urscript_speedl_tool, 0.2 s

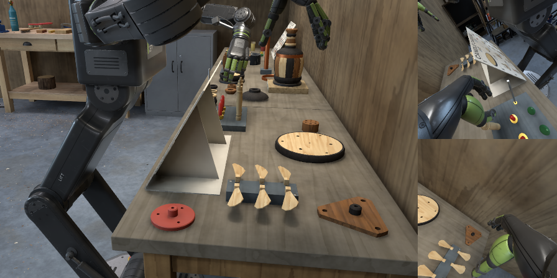R 174 89 790, 0 100 0, 99 0 -12, 96, tips 15 -12 123, 21 106 124, 4 106 125, -13 107 122, -28 104 102. L 72 272 1313, -18 98 5, 8 -3 100, 30, tips 15 -24 124, 24 -69 125, 6 -69 125, -10 -41 66, -21 -39 60. Base. Camera 464, 0 36 93, 100 -1 0

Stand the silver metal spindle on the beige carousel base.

speedl(in_tool([0.000, 0.000, 0.000, 0.00, 0.00, 0.00]), a=5) # right
rq_move(0) # right
set_thumb([0.000, 0.000, 0.000]) # right
set_index([0.000, 0.000, 0.000]) # right
set_middle([0.000, 0.000, 0.000]) # right
set_ring([0.000, 0.000, 0.000]) # right
set_little([0.000, 0.000, 0.000]) # right
speedl(in_tool([0.068, -0.067, 0.150, -0.16, 0.08, 0.63]), a=5) # left
rq_move(177) # left
set_thumb([0.000, 0.000, 0.000]) # left
set_index([0.000, 0.000, 0.000]) # left
set_middle([0.000, 0.000, 0.000]) # left
set_ring([0.000, 0.000, 0.000]) # left
set_little([0.000, 0.000, 0.000]) # left
set_base([0.000, 0.000, 0.00])
